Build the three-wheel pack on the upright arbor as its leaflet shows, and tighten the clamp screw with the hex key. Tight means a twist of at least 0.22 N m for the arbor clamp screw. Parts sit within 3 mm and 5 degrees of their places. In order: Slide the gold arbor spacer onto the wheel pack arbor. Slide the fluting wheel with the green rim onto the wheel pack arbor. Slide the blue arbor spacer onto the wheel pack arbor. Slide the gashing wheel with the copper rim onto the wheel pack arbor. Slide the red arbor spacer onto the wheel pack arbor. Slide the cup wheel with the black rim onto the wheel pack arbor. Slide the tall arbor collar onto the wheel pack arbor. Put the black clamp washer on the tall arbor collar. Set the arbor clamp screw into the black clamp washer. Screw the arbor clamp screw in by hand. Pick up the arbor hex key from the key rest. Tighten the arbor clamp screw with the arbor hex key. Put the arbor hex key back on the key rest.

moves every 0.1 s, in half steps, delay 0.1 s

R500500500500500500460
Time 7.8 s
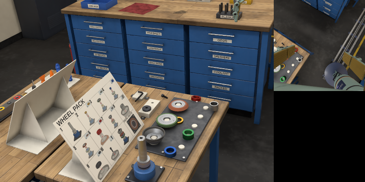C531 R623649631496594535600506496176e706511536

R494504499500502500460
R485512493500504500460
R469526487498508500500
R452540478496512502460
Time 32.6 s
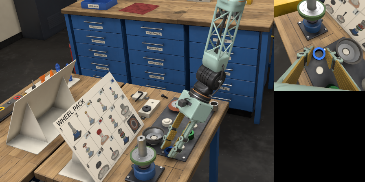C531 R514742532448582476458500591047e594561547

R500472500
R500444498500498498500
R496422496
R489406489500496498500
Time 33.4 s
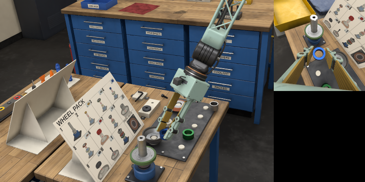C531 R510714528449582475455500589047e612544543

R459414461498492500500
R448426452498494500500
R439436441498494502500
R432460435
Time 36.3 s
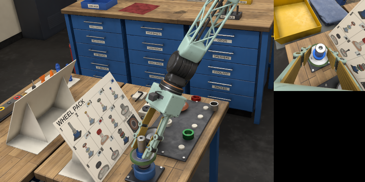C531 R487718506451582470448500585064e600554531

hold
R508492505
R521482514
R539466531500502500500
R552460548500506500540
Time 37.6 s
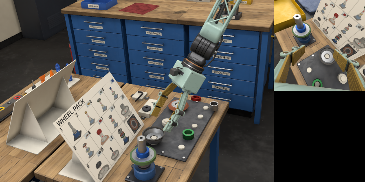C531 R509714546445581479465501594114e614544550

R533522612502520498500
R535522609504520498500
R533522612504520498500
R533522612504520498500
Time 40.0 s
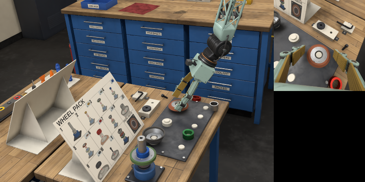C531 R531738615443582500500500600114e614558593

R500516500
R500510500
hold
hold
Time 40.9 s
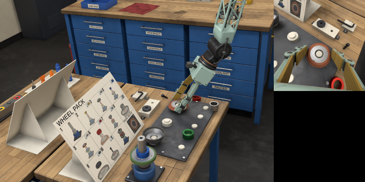C531 R531741615443582500500500600097e612560594

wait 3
R500492500
R500482500
R500466500
R500452498
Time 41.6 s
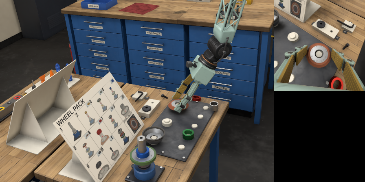C531 R531739615443582500500500600097e613559593

R495434482500496500500
R487422463500492500500
R475432436500488498500
R465450413500486500500
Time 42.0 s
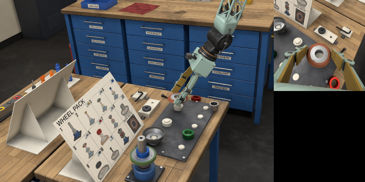C531 R530726612442582499498499600097e620550587

R460462401500486500500
R459462399498486502500
R460460401498484500500
R460464401496482500500
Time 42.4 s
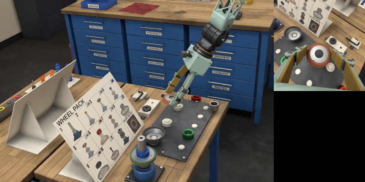C531 R522717593443582495489498599097e621544573

R462462401496482500500
R462462401498482502500
R459462399498482502500
R459464399498482502500
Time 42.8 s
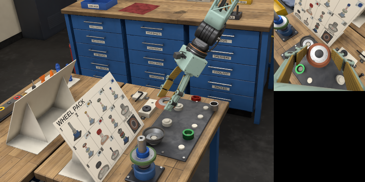C531 R514709573445583488477499597097e621541562

R460462401496482500500
R462460401496482500500
R460462401498482500500
R459466399498484502500
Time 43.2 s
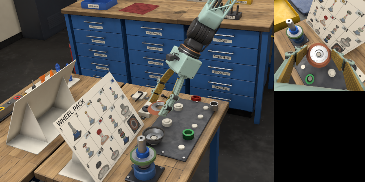C531 R505702552447583482466499594097e621539551

R457470397498484502500
R457476395496484502500
R457484395496486502500
R457490397496488502500
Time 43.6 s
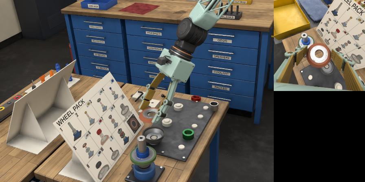C531 R497696531450583476456499590097e619539542

R462496403498490502500
R467502414498490502500
R475504438
R483500461
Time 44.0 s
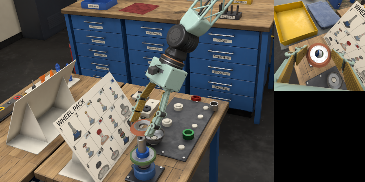C531 R489695511452583472449499586097e614543533

R493498483
hold
hold
hold
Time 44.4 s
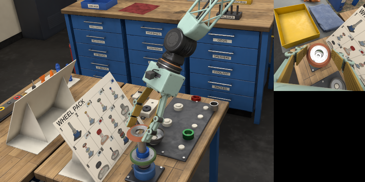C531 R486696506451582471448499586097e612544531

R502510502
R504518502
R502524500498498500500
R502522500
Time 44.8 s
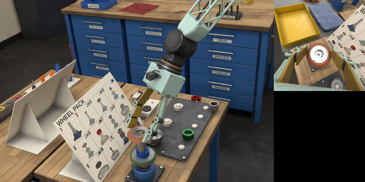C531 R487697506451582471448500585097e611545531

R500520502
R500520500
R500530500
R500548502
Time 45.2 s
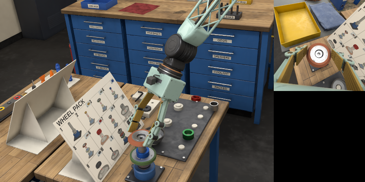C531 R487701506451582469447500585097e609547532

R500554502
R500552502
R500540502
R500526502502500500517
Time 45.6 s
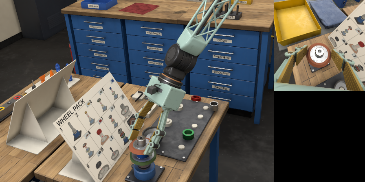C531 R487712506451582469447501585097e603552532

R502508502
hold
hold
R500500498
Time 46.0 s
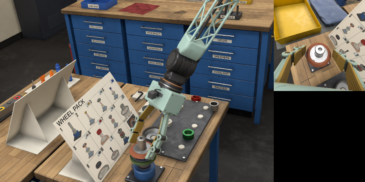C531 R487716506451582470447500585107e601553531

hold
hold
hold
R504488504
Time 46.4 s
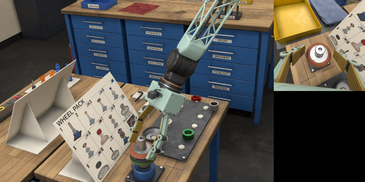C531 R487716506451582470447500585114e601553531

R511476509
R525462530498502500500
R537462553498502500460
R549480578498500500460
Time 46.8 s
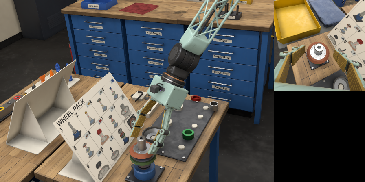C531 R489711508451582470448500585114e605550533

R550502592496500498460
R550520598
R553522600496502498461
R553518600
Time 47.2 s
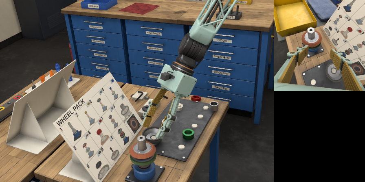C531 R501710529450581468448502586081e610546544

R551520602498502498500
R551520600496502496500
R553520600
R553520600496502498500
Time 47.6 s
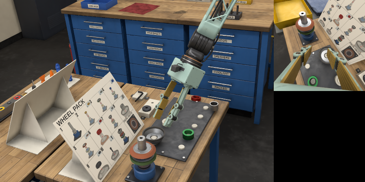C531 R511714549449580467450504586064e613546558

R551520600
R551520600496502498500
R551520600
R551520600496502498500
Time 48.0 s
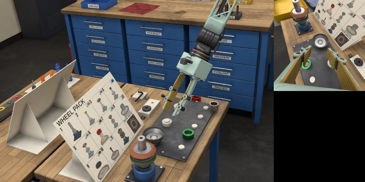C531 R521717567449578465451506587064e616548574

R551520600498502498500
R551518600496502498500
R551518600496502498500
R551520600
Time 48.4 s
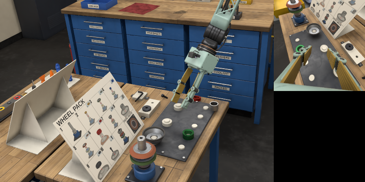C531 R533721591448577463452510587064e621551590

R550520598498502498500
R551518600498504498500
R549518600498504498500
R550518598498502498500
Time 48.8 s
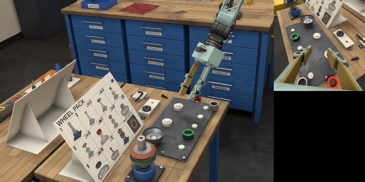C531 R544725612448576461453512588064e627555606

R548518598
R546518592498502500500
R541514583
R531510560
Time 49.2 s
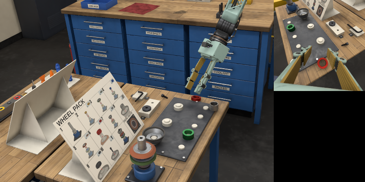C531 R554728631447575460454514588064e634561620

R517508537
R507504513
hold
hold
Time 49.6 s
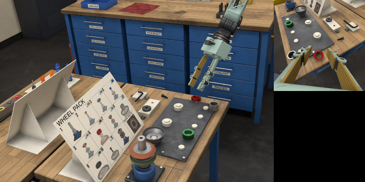C531 R558730638447575460454514588064e637563626

R498500500
hold
hold
R498512498
R498524496
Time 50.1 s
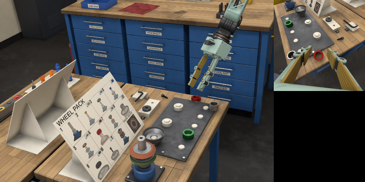C531 R557730638447575461454514588064e637563626

R493544493500500498500
R493552489
R493548491
R495532492
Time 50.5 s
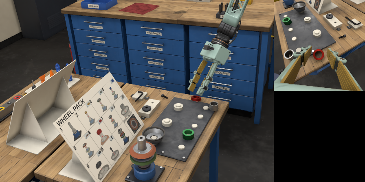C531 R556738637448576460454514588064e633568629

R498520494
R498516496
hold
hold
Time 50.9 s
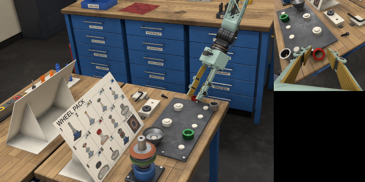C531 R556743635448576460454514588064e631572630

hold
R500500500500500500473
hold
hold
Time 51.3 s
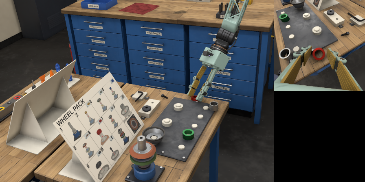C531 R556743635448576461454514588064e631572630

hold
hold
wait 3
R502488502
R502472504
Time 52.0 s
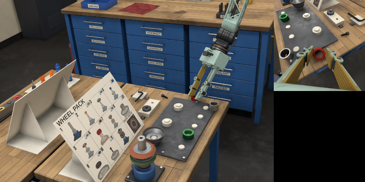C531 R556743635448576461454514588049e631572630

R502444502
R496426494
R481424463502498498500
R464436433504498498500
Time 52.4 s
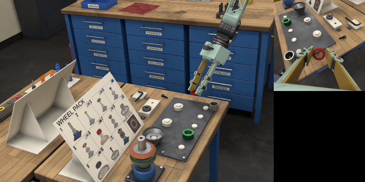C531 R556733636447576461455514588049e634565626

R452454412504498498500
R450462406504498498500
R448468404502498500500
R450468404502496500500
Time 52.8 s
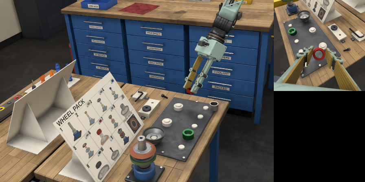C531 R547722619449578463454512588049e632554609

R450468404502498500500
R450468404502496500500
R448468404504498500500
R450466404504498500500
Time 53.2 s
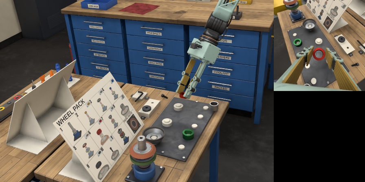C531 R538717602451579464453510588049e627548593

R452468404504498498500
R450468406504496498500
R450468404504496500500
R450468404504496500500
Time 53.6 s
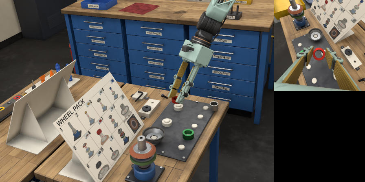C531 R526709580453582467452508587049e624543576

R450466404504498500500
R450468406504498500500
R448468404504498500500
R448466404502498500500
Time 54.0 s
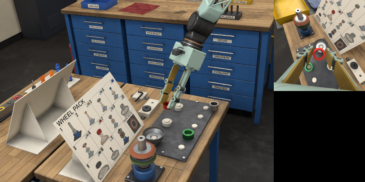C531 R515703560456584470450505587049e623540562

R450468404502498500500
R450468404502498502500
R450472402504498502500
R448478402504498500500
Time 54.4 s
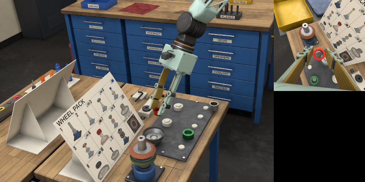C531 R506697543457586471450504586049e621539549

R448484402502498500500
R448488402502498502500
R450492406500498502500
R457498415500498502500
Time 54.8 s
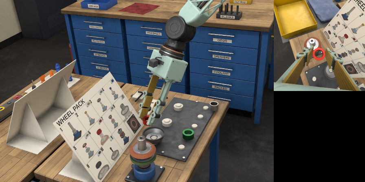C531 R493693520459587474448501586049e616541537

R469504440
R481502463
R491498485
R496500496
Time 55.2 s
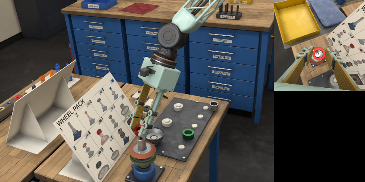C531 R486693506459588475448500585049e612544530

hold
hold
R502510500
R506522499502500500500
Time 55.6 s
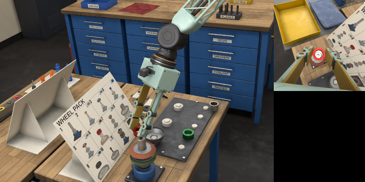C531 R486693506458587474448501585049e612544530

R504528500
R504524500
R502524500
R500530500
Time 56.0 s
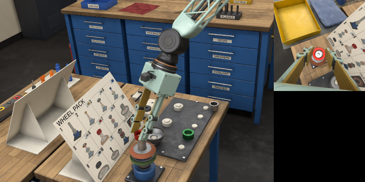C531 R487697506458587474447500585049e610546529

R500544502
R500554502
R502548502
R502532502502502500515
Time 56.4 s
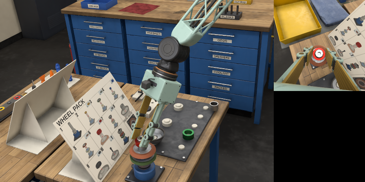C531 R487706506458587474447500585049e605549529

hold
R500506502500500500500
hold
hold
